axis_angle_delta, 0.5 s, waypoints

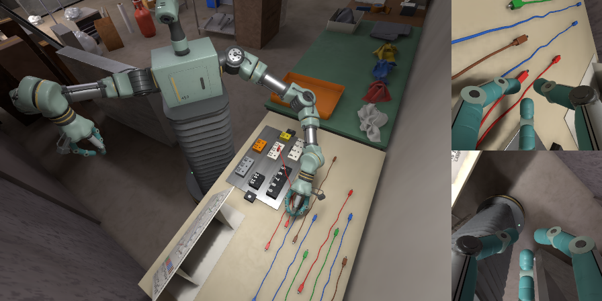R 365 -371 428, 0 0 -100, -65 -76 0, 23, tips 0 -20 147, 17 9 146, -17 9 146. L 656 280 57, 58 -54 -61, 45 -41 79, 19, tips 0 18 147, 15 -8 146, -15 -9 146. Base. Camera 899 9 947, -59 7 -80, 25 96 -10

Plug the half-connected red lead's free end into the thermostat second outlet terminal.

right position: 0.0 0.0 0.0; gripper: 2.3; thumb: 0.0 0.0 0.0; index: 0.0 0.0 0.0; middle: 0.0 0.0 0.0
left position: -0.1 -0.1 -1.4; rotation: -0.36 -0.49 -0.80 4.4; gripper: 1.9; thumb: 0.0 0.0 -0.1; index: 0.0 0.0 0.0; middle: 0.0 0.0 0.0
base: 0.0 0.0 0.0
